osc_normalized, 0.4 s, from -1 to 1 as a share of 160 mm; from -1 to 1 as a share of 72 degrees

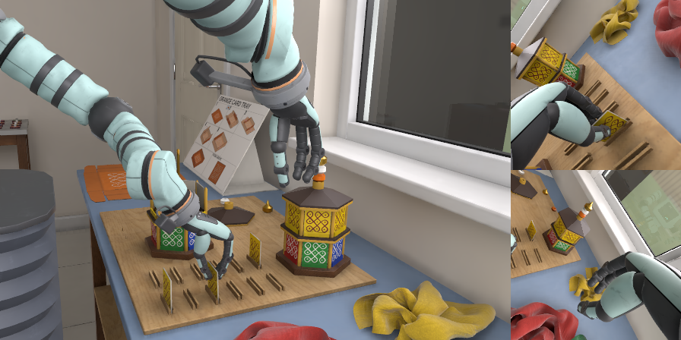R 452 -291 270, 0 0 -100, 90 43 0, 23, tips 13 21 105, 18 57 105, 3 57 105. L 413 -111 56, 0 0 -100, -100 0 0, 3, tips 13 -30 104, 17 -46 105, 3 -45 105. Base. Camera 172 -770 415, 41 88 -25, 91 -42 3

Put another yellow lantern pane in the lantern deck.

[0.000, 0.000, 0.000, 0.000, 0.000, 0.000, 0.43, 0.000, 0.000, 0.000, 0.000, 0.000, 0.000, 0.000, 0.000, 0.000, 0.002, -0.001, 0.037, 0.000, 0.000, 0.000, 1.00, 0.004, -0.020, -0.007, 0.001, 0.018, -0.006, 0.000, 0.006, 0.000, 0.000, 0.000, 0.000]
